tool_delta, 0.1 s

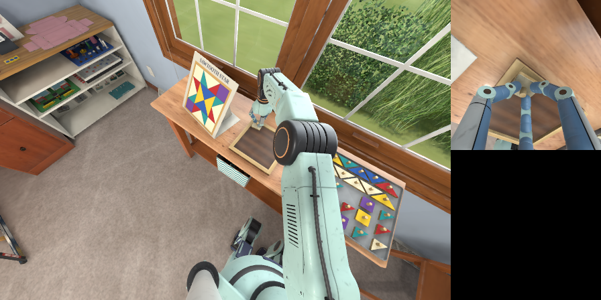R 175 643 483, 5 100 -5, 88 -6 -46, 19, tips 0 -18 146, 14 9 145, -16 9 147. Base. Camera 689, 0 90 44, 100 0 0

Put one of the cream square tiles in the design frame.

R504499505494498500493t500504500i499498502m503498500 B500500500
